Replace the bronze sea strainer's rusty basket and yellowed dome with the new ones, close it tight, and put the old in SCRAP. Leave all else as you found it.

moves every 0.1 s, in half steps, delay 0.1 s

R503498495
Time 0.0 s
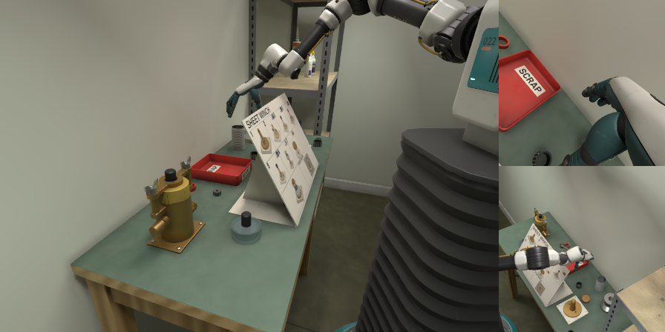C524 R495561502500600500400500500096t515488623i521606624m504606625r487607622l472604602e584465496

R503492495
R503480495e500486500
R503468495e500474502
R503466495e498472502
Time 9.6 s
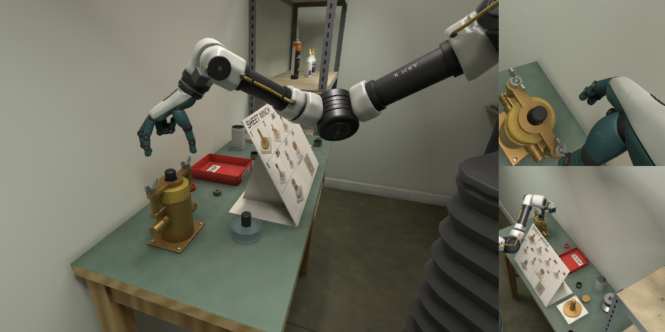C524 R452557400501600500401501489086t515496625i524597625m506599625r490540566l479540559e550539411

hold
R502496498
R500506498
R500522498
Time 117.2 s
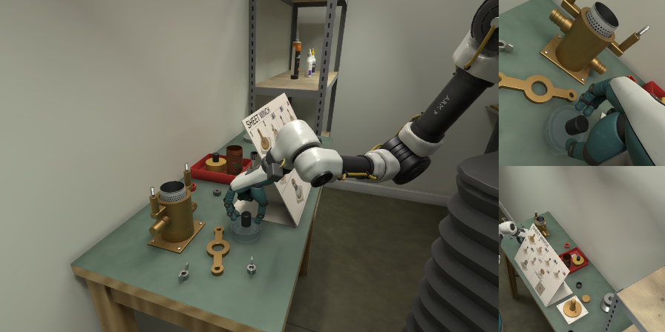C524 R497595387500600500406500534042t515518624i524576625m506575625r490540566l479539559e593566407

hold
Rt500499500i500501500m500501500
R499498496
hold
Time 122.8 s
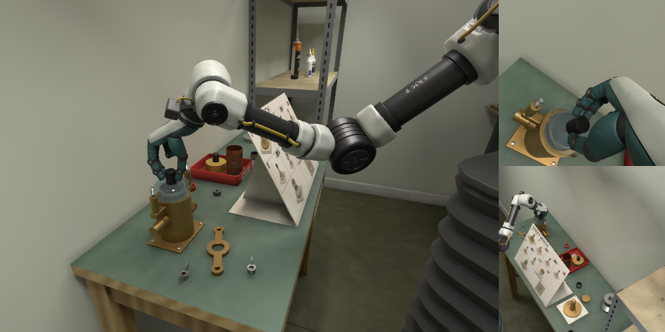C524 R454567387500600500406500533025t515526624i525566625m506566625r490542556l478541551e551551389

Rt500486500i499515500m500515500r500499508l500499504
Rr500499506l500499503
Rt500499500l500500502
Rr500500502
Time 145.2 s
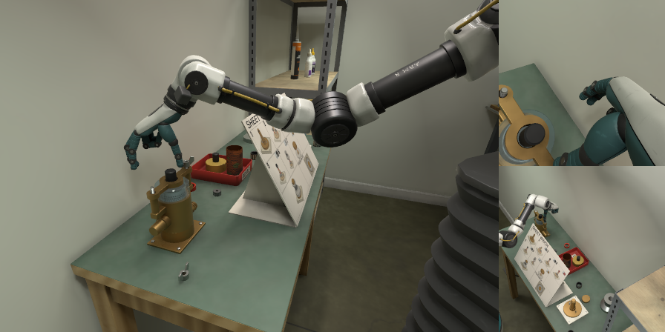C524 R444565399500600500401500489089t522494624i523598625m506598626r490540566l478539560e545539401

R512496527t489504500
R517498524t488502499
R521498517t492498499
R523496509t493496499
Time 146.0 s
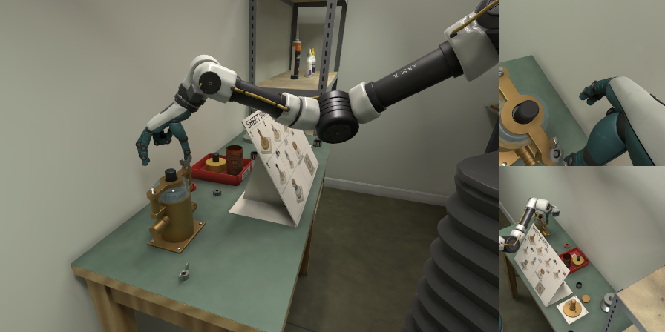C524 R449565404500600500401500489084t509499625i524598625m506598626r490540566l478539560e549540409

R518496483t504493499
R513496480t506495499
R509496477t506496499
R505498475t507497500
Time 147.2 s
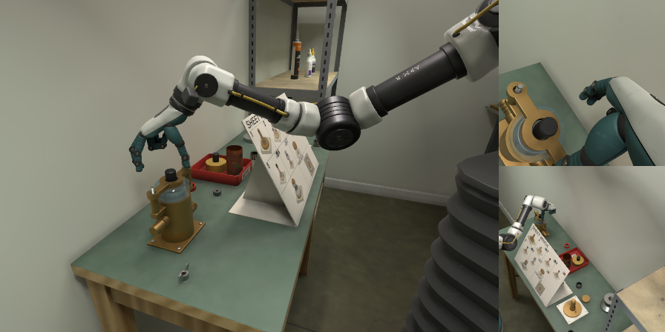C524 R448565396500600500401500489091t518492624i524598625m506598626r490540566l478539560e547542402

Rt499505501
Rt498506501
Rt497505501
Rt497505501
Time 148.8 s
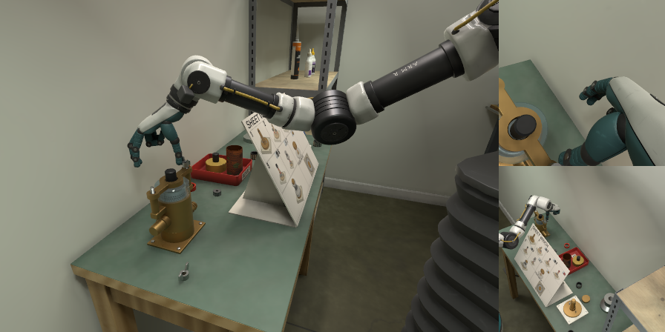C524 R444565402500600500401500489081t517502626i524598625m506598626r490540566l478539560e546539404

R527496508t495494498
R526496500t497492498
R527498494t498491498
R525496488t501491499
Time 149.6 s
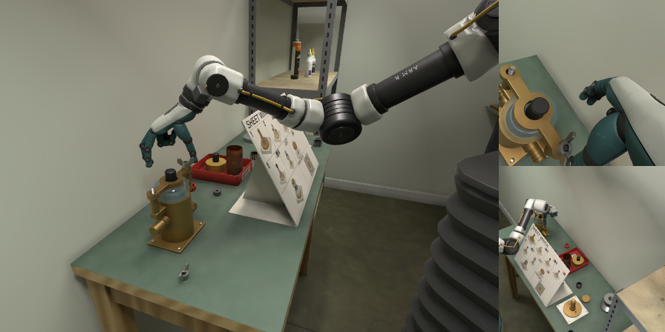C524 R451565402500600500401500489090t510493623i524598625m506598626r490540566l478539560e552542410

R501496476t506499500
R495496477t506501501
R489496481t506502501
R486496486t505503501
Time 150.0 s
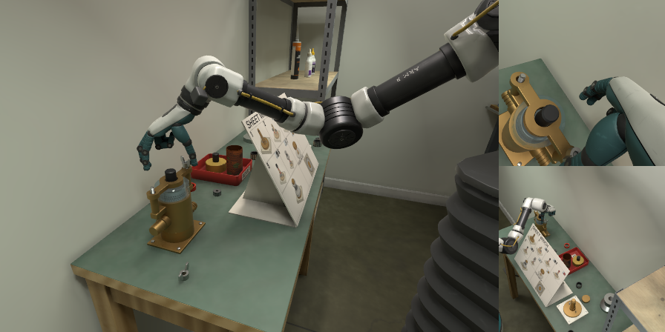C524 R451565398500600500401500489093t514490623i524598625m506598626r490540566l478539560e551543407

R482498490t505505501
R481498493
R482496499t503506501
R482496504t501506501
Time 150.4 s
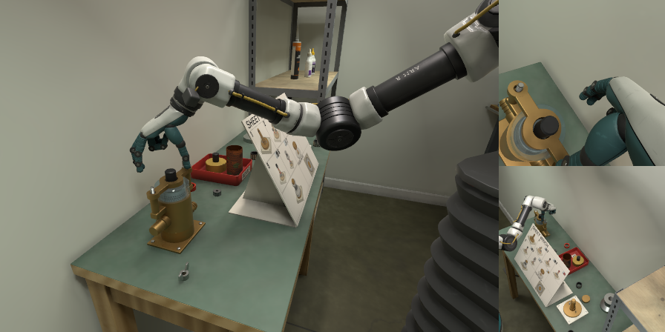C524 R448566396500600500401500489091t517492624i524598625m506598626r490540566l478539560e548542402

R483496510t499506502
R488496516
R493496519t497506501
R497496521t496505501
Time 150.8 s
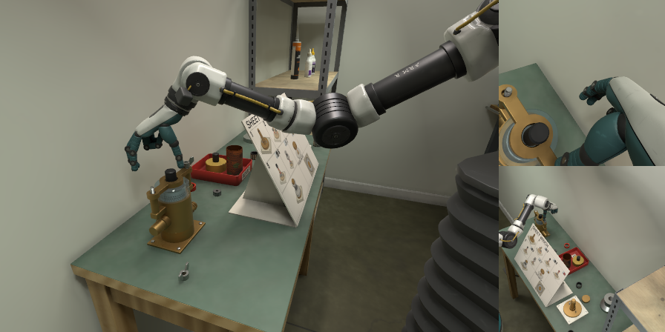C524 R444566398500600500401500489089t519494625i524598625m506598626r490540566l478539560e545540400

R501496522t494504500
R507496521
R513496522t493502500
R519496520t492499499
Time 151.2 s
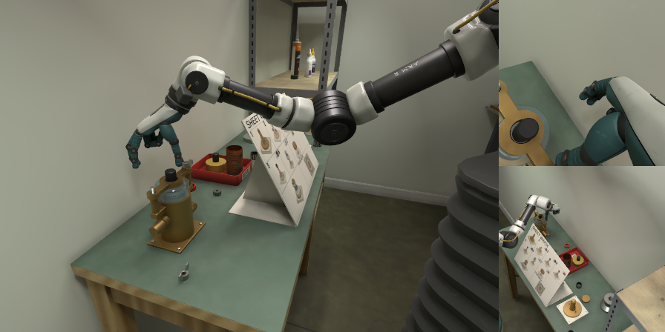C524 R444566401500600500401500489083t520500625i524598625m506598626r490540566l478539560e545539402

R524498515t491497499
R528498510t492493498
R529496504t494492498
R528496496t497491498
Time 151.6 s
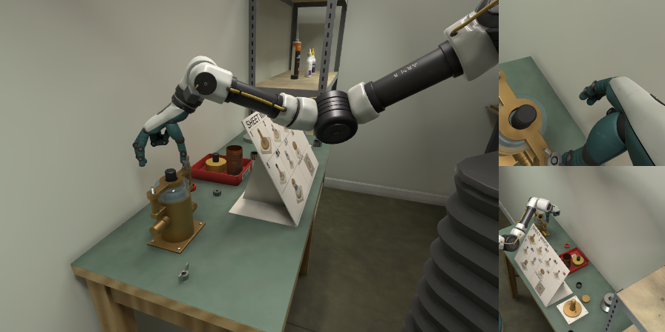C524 R447566404500600500401500489081t512502625i524598625m506598626r490540566l478539560e548540407

R525496490t500491498
R522498483t502492499
R516498484t504493499
R511496488t505495500
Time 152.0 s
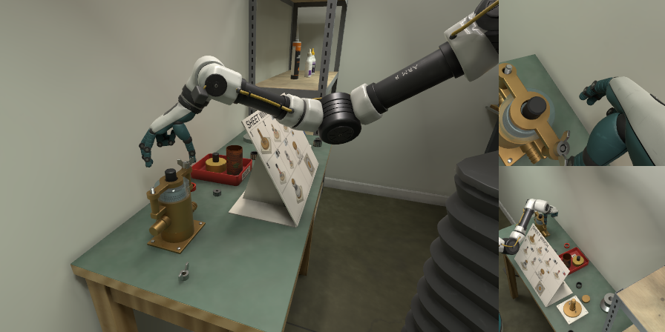C524 R451566403500600500401500489087t509496624i524598625m506598626r490540566l478539560e551541410

Rt506497500
Rt506498500
R504496497t506500500
hold
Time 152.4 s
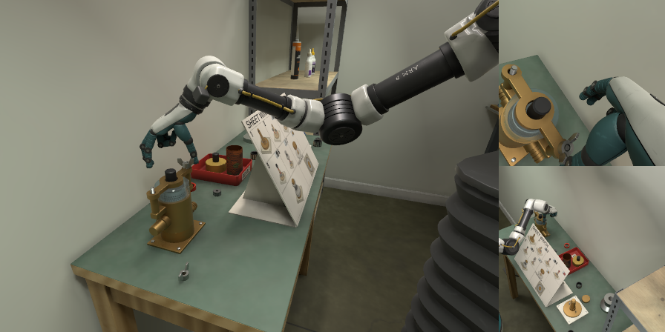C524 R451566402500600500401500489091t513492624i524598625m506598626r490540566l478539560e552542410

Rt505501501
R503496495t504501501
R505496489t504502501
R503496481
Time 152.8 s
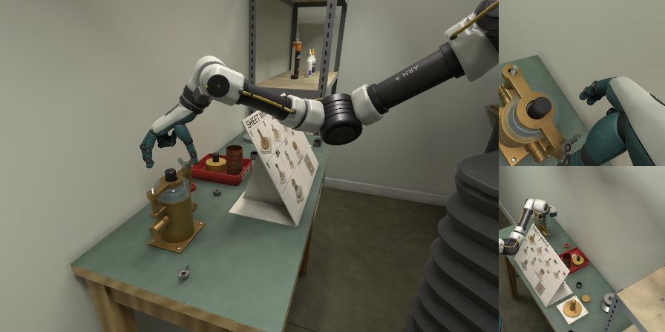C524 R452566402500600500401500489090t515493624i524598625m506598626r490540566l478539560e552542410

R501496478t503503500
R497496476t503502500
R491496479t503502500
R485496482
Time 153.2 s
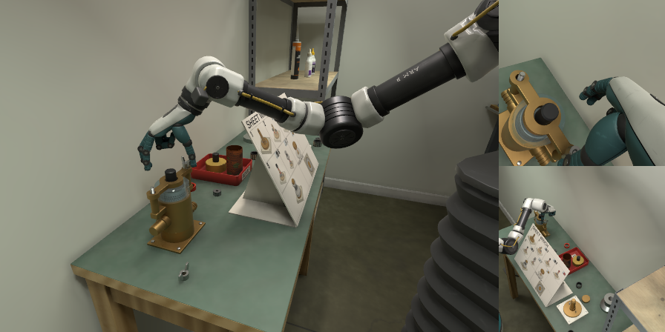C524 R451566399500600500401500489089t516494624i524598625m506598626r490540566l478539560e551543408

R482496486t502503501
R481496491
R482496499
R482496504t501504501
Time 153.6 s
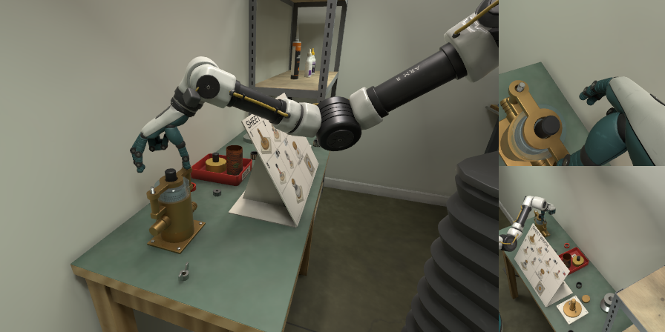C524 R448566396500600500401500489090t517493624i524598625m506598626r490540566l478539560e548542403

R483496510t500505501
R486496512
R490496518t498506501
R495496519
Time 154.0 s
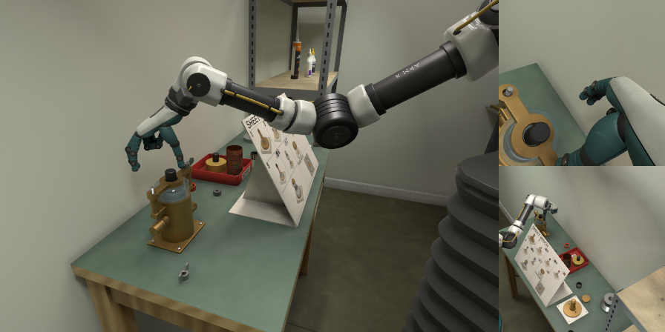C524 R444566398500600500401500489089t519494624i524598625m506598626r490540566l478539560e545540400

R501496522t495505500
R505496523
R513496522t494502500
R517496520t492500500
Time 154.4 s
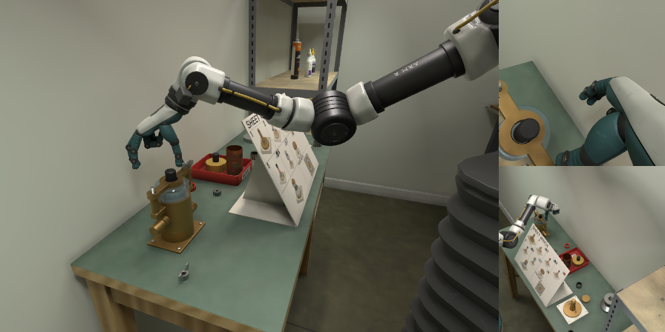C524 R444566401500600500401500489084t520499625i524598625m506598626r490540566l478539560e545539402

R522498515t491497500
R526498513t492493499
R527496506t494492498
R528496498t496491498
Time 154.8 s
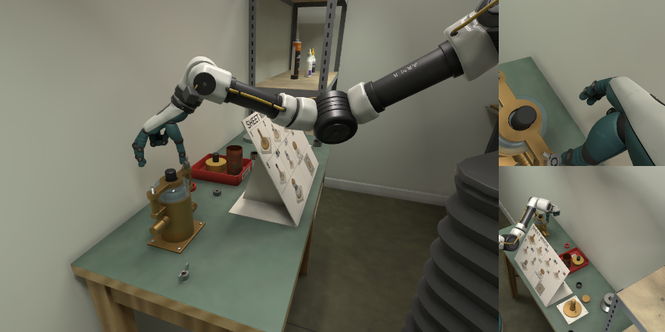C524 R447566404500600500401500489080t513503626i524598625m506598626r490540566l478539560e548540407

R527496492t498490498
R524498486t501491498
R518498481t503492498
R513496478t504494499
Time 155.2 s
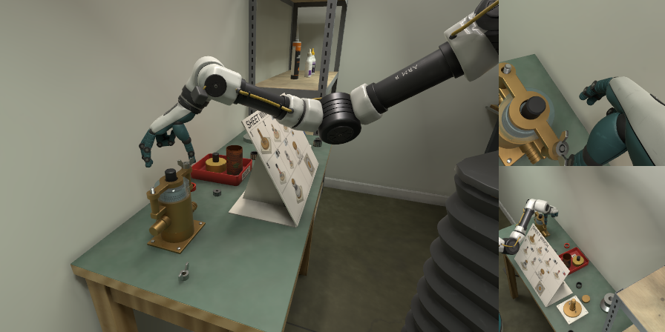C524 R451566403500600500401500489088t509495624i524598625m506598626r490540566l478539560e551541410

R509496477t505496499
R505496477t506498500
R497496478t507500500
R491496479t507501501
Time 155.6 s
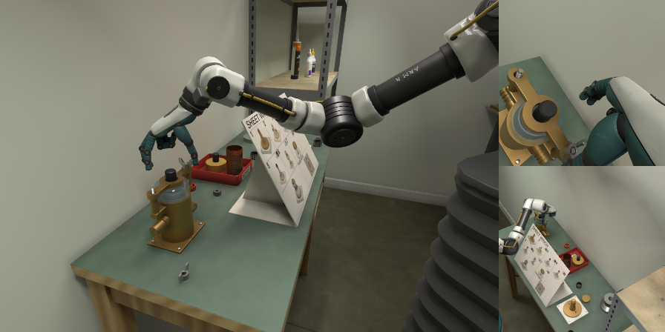C524 R452566399500600500401500489092t512491623i524598625m506598626r490540566l478539560e552543409

R487496482t506502501
R484496486t505503501
R482496490t504505502
R481496497t503506502
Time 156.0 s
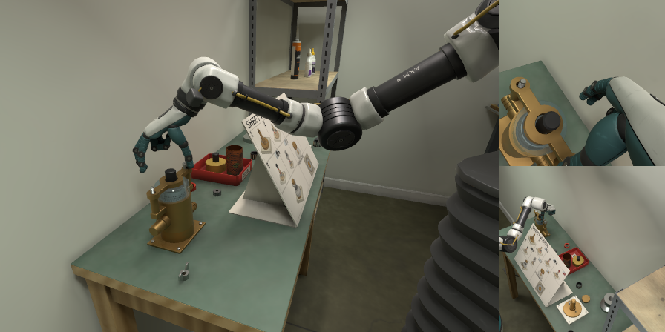C524 R449566396500600500401500489092t516491623i524598625m506598626r490540566l478539560e549543404

R484496500t502506502
R486496504t501508502
R489498506t500509502
R489498508t499510502
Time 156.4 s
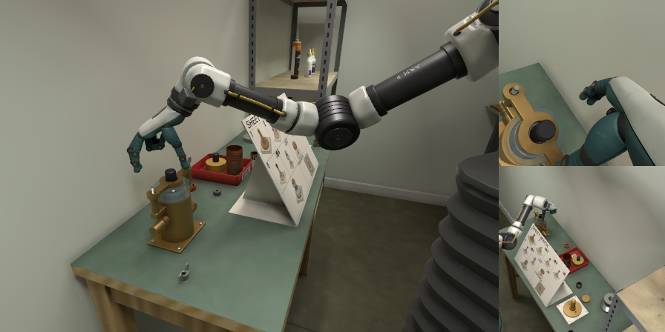C524 R446566397500600500401500489093t519490624i524598625m506598626r490540566l478539560e546541401

R491498509t497511502
R493498509t496511501
R495496507t495511501
R497496505t494509501
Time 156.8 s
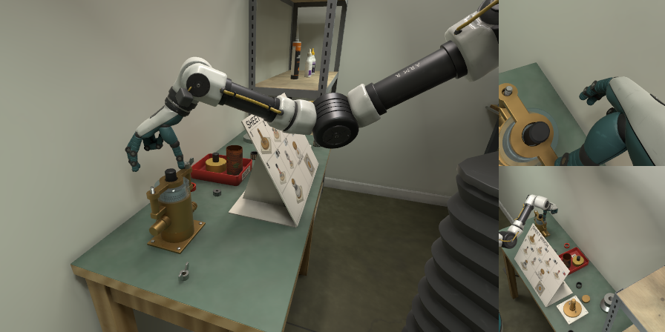C524 R445566398500600500401500489089t520494624i524598625m506598626r490540566l478539560e545540400

Rt493509501
Rt492510501
Rt492512501i500498500
R500496500t495517500i500488500m500489499
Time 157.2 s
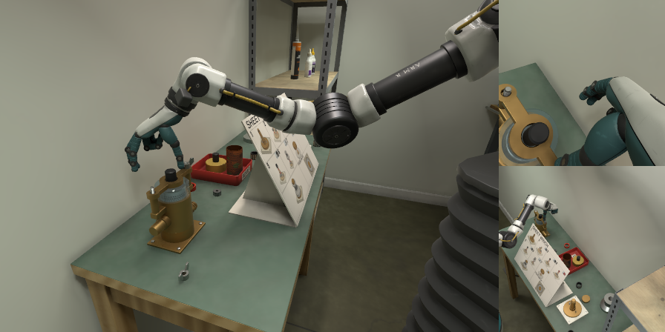C524 R444566398500600500401500489089t520494624i524598625m506598626r490540566l478539560e545540400

R503496495t495515500i500488500
R509494489t495515501i500488500m500489500
R512490484t495503500i500488500m500488500
R514476486i500488500m500488500
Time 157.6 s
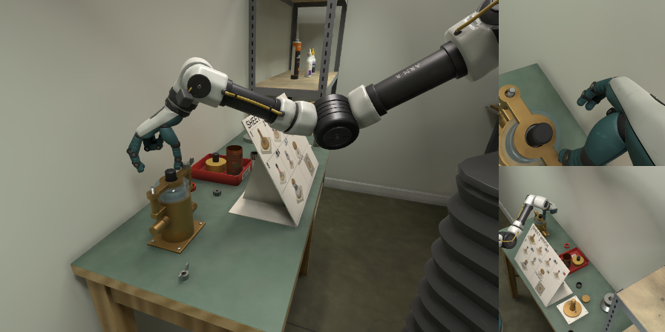C524 R445566396500600500401500489064t518506624i523584625m506586625r490540566l478539560e545541400

R512458488i500488500m500488500
R517454479i500495500m500490500
R526464456i500495500m500495500
R536480428t500503501i500499500m500500499
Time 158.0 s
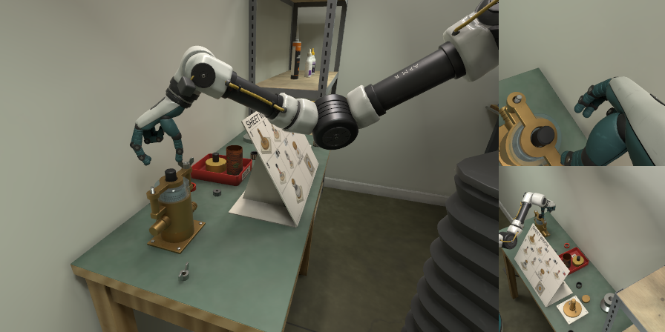C524 R447560393500600500401500489054t515503624i523572625m506572625r490540566l478539560e546541400

R545482405t500509500i500497499m500500499r500500499l501500499
R552482392t500508500i500499500m500498500r500499500l501500500
R555486385t500513500r500499500
R552512396t500514500m500498501r500500501
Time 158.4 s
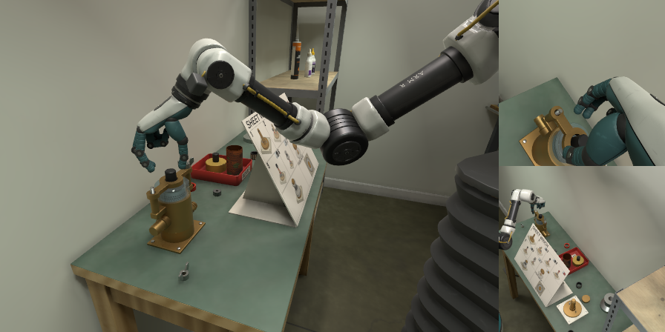C524 R455557376500600500401500489045t515510624i523569625m506571625r490540566l479539559e548547392

R544548409t500505500m500501500
R537584430t500504499i500497499m500497499r500501499l500500499
R527604448t500505500i500499500m500499500r500500499l499500500
R521614461t500505500i500499500l500500499
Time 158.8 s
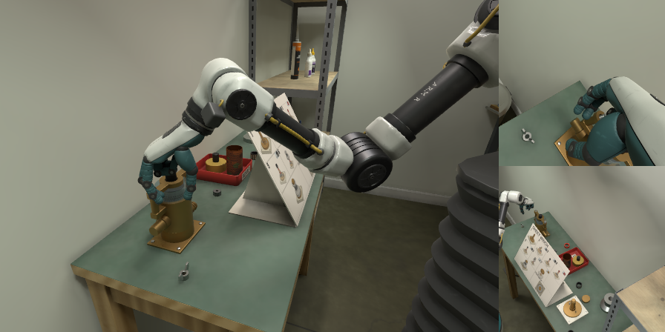C524 R463567360500600500401500489034t515520624i523568625m506569625r490540566l479539559e555555378

R516614468t501508499i500498500m500498500r500500498l500500498
R515602476t500499500i500501500m500501500r500500501l501500500
R512582482t500500501r500500501
R507552491t499499501
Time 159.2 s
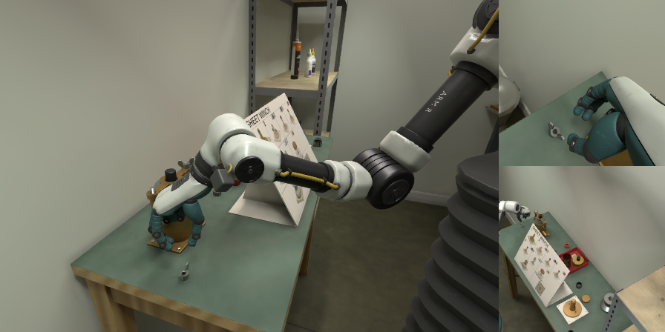C524 R465587354501600500401501489026t516526624i523567625m506568625r490540565l479539558e564562373

hold
hold
hold
R502496500
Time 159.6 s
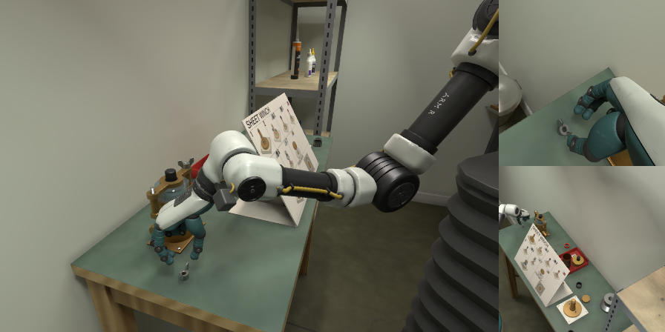C524 R466594353500600500401500489030t515525625i524569625m506569625r490540566l479539559e566563372

hold
R502510498
R503532495
R503548495
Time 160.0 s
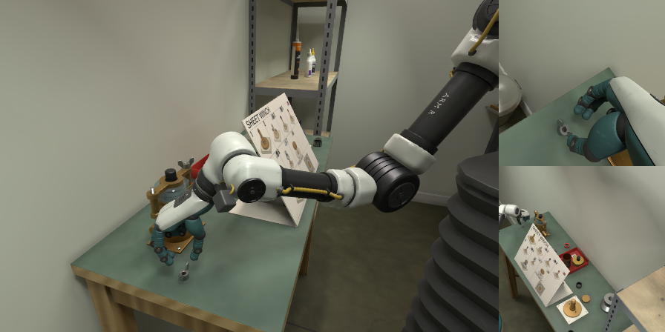C524 R466595353500600500401500489030t515525625i524569625m506569625r490540566l479539559e566564372

R504552497
R502536500
R504518499
hold
